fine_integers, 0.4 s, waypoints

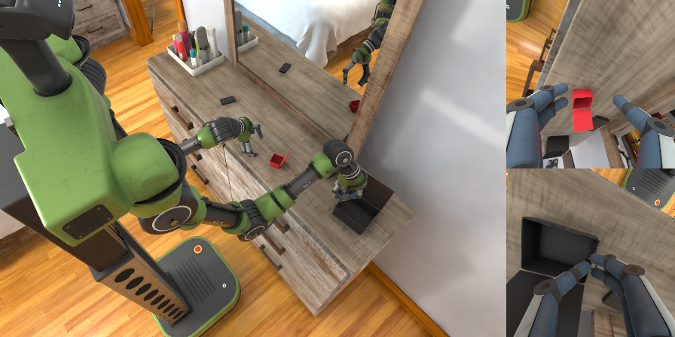R 615 -362 1073, -1 1 -100, -49 87 1, 0, tips 0 -9 145, 12 8 147, -12 7 146. L 531 26 1058, 37 -20 -91, 84 49 24, 65, tips 0 42 145, 12 -40 147, -12 -40 147. Camera 46 -589 2055, 33 45 -83, 78 -63 -2
61511,-36219,107251,7999,-30353,-169,0,0,-871,14510,1152,817,14684,-1151,710,14604,53067,2570,105829,14057,23134,330,6509,0,4171,14548,1152,-4049,14671,-1152,-4048,14674

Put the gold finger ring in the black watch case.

62997,-42497,106423,2289,-31281,-70,0,0,-119,14145,1152,-16,14333,-1151,255,14400,53065,2527,105824,14062,23150,319,6524,0,4236,14543,1151,-4069,14673,-1151,-4068,14675
